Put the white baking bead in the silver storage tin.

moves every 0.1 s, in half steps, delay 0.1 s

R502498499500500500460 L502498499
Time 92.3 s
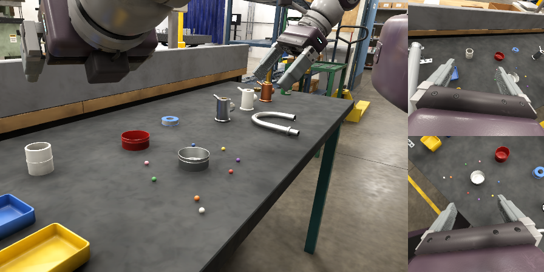C520 R536528417441578482466497594094e579414418 L462515348450546573583500556094e514423305

R499502494500498500460
R494508487500496500460
R487514475498494501480
R478520460498490501500
R470528443498484501500
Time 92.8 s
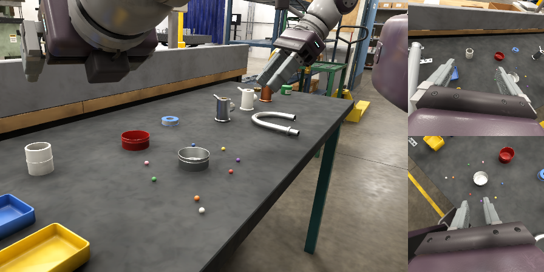C520 R534531413441578479463497593034e576416418 L462515348450546573583500556094e514423305

R464532430498482501500
R460534424498480501500
R459534422498480501500
R459536422497480502500
R460536424497478502500
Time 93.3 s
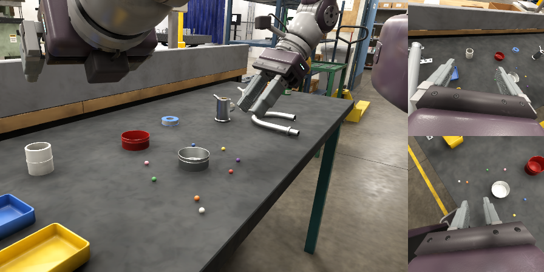C520 R522541393446578468447498585034e562425410 L462515348450546573583500556094e514423305

R461540425497478502500
R462544427497480502500
R466546437497482502500
R471546445498482501500
R478542457499486503500
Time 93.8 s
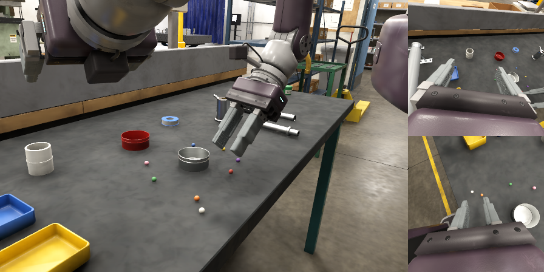C520 R512553374453576456432500573034e549439399 L462515348450546573583500556094e514423305

R484534470499488503500
R490526480498492501500
R494518487498496501500
R497508495
R502502499500498500500
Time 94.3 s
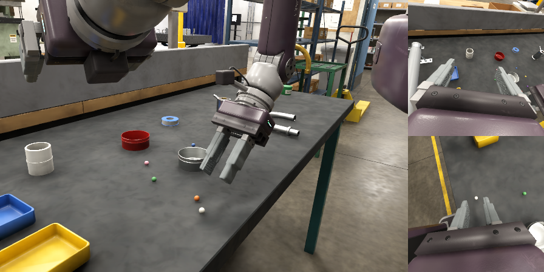C520 R508561367456576451426500567034e543448395 L462515348450546573583500556094e514423305

hold
hold
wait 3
R503496501
hold
hold
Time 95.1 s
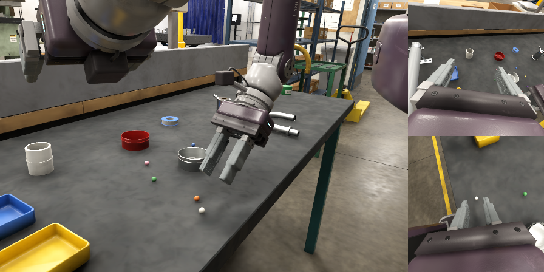C520 R508561367457576451425500566034e543449395 L462515348450546573583500556094e514423305

hold
R501502497
R495508491
R491516485
R487522480
R484528477
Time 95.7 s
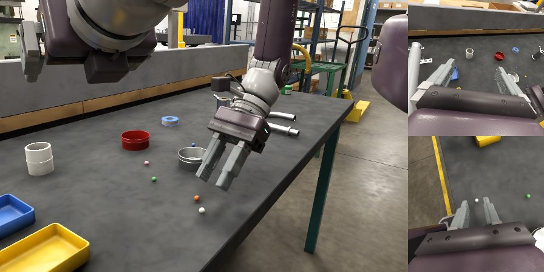C520 R506564365457576451425501566034e542451393 L462515348450546573583500556094e514423305

R485532479
R489530483
R493524488
R496516493
R500508496
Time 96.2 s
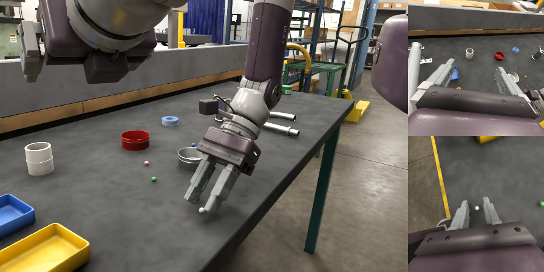C520 R502572360457576451425501566034e539459389 L462515348450546573583500556094e514423305

R499502498
R502500499501500502500
R503498501
hold
R503498501498500501466
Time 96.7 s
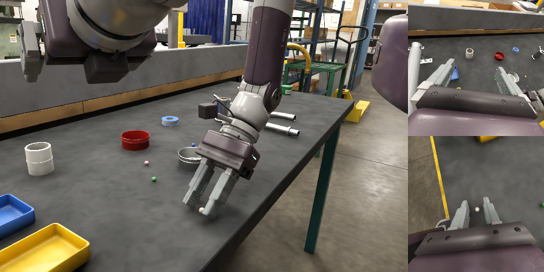C520 R501573360456576451425500566034e539461388 L462515348450546573583500556094e514423305

hold
hold
hold
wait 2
R502490503
R503478508500502500500
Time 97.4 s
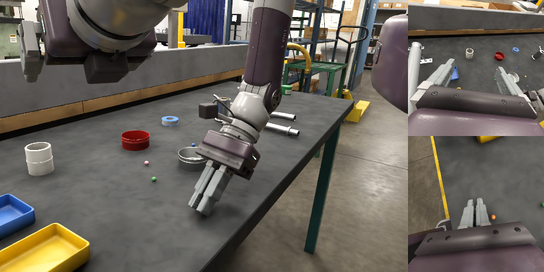C520 R501573360456575451425500566008e539461388 L462515348450546573583500556094e514423305

R502464522502504499500
R500456538502508499500
R498456553501518497500
R496460566502528496500
R496470570502532496500
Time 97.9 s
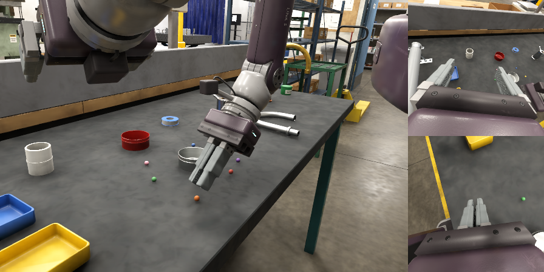C520 R501564368453576455431500572008e541452393 L462515348450546574583500556094e514423305

R497480568502534496500
R496486566502534496500
R497488568504534495500
R499492567504534495500
R499496567502534496500
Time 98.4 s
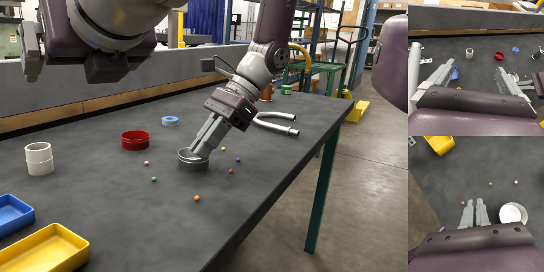C520 R499558386445579472456501590008e545445399 L462515348450546573583500556094e514423305

R498500565502530496500
R498504565502526496500
R498506558502522496500
R499506548503518498500
R499504533502512499500
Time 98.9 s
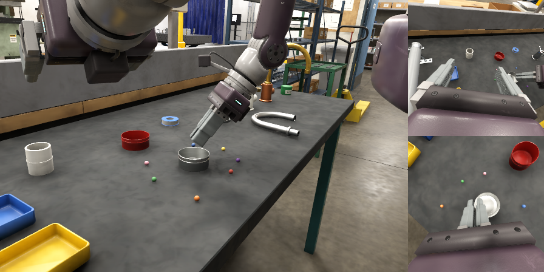C520 R499559403443582488480501598008e547444405 L462515348450546573583500556094e514423305

R501504521502506499500
R504502510
R504500502500502500500
hold
hold
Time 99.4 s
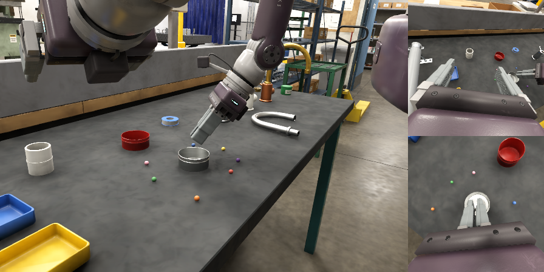C520 R499560408443582492487500599008e548445407 L462515348450546573583500556094e514423305

R500504500
R497508499
R494516499
R492526498
R493532500
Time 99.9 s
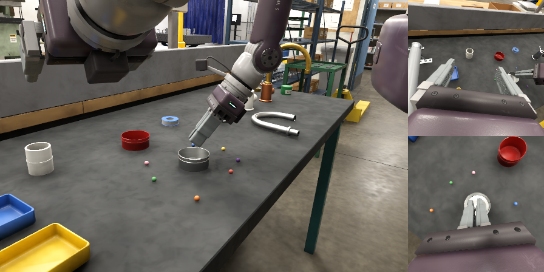C520 R497563408443582492487500599008e546448407 L462515348450546573583500556094e514423305

R494534499
R497530499
R499522498
R500514500
R500506500
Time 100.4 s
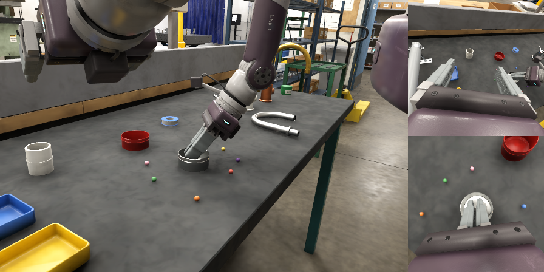C520 R495571408443582492487500599008e544456407 L462515348450546573583500556094e514423305

hold
R502500499
hold
R503498501
R503498501500500500510
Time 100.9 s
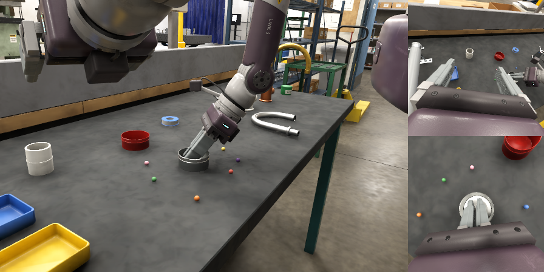C520 R495573408443582493487500599008e544458407 L462515348450546573583500556094e514423305

R503498501500500500507
hold
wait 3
R502496499
R504490500
R507478500e498480504 Le502500499
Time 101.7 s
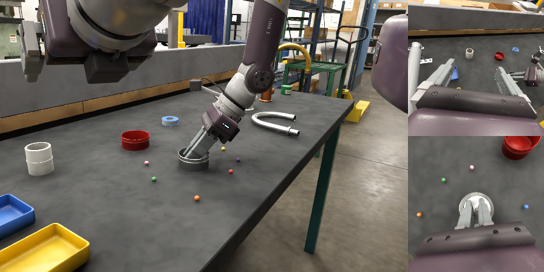C520 R495572408443582493487500599015e544457407 L462515348450546573583500556094e514423305

R510462501
R514444503499500503500
R521430504
R525418503499500503500
R527420502499500506500
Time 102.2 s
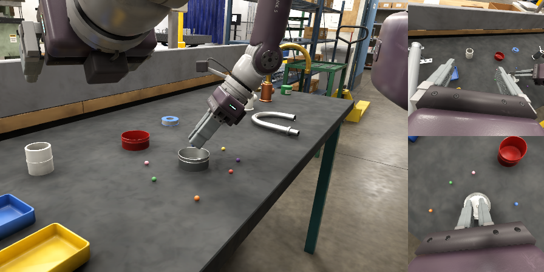C520 R498560408442581493487500599015e547445407 L462515348450546573583500556094e514423305

R527432502499498506500
R525446503499498506500
R523460502
R517472504
R511482503
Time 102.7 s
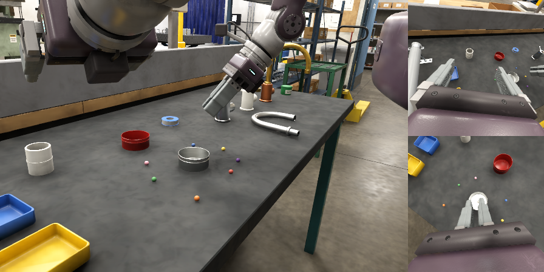C520 R505543409439579492486500599015e556430407 L462515348450546573583500556094e514423305

hold
R504496500
hold
hold
hold
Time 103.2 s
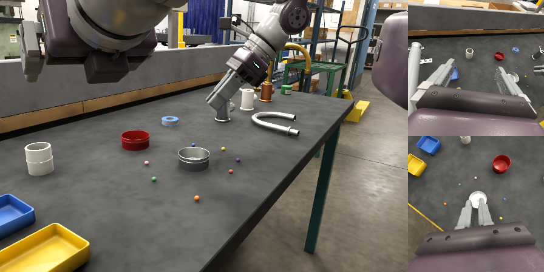C520 R506541409439579492486500599015e557428407 L462515348450546573583500556094e514423305

hold
hold
hold
hold
hold
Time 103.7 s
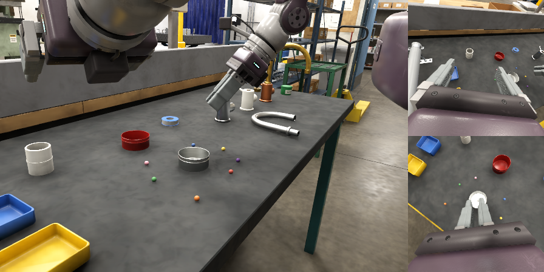C520 R506541409439579491486500599015e557428407 L462515348450546573583500556094e514423305

done
